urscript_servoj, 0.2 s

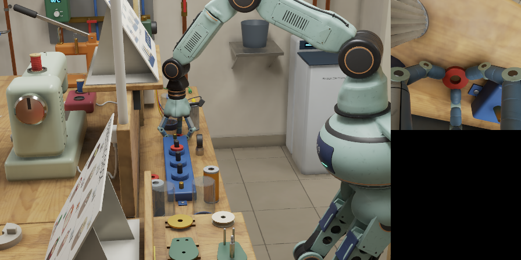R joints 25 52 84 5 37 -108, 502 -250 -28, 0 0 -100, 19 98 0, 34, tips 0 -27 132, 21 12 132, -21 12 132. Torso joints 291. Base. Camera 603 1614 747, -8 -92 -37, -100 9 -2
servoj([0.4402, 0.9068, 1.4741, 0.0811, 0.6471, -1.8839])
rq_move(194)
set_thumb([0.000, -0.027, 0.132])
set_index([0.021, 0.012, 0.132])
set_middle([-0.021, 0.012, 0.132])
set_torso([0.291])
set_base([0.000, 0.000, 0.0000])

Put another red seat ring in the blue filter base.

servoj([0.4399, 0.9113, 1.4723, 0.0814, 0.6440, -1.8841])
rq_move(221)
set_thumb([0.000, -0.025, 0.131])
set_index([0.017, 0.010, 0.129])
set_middle([-0.017, 0.010, 0.130])
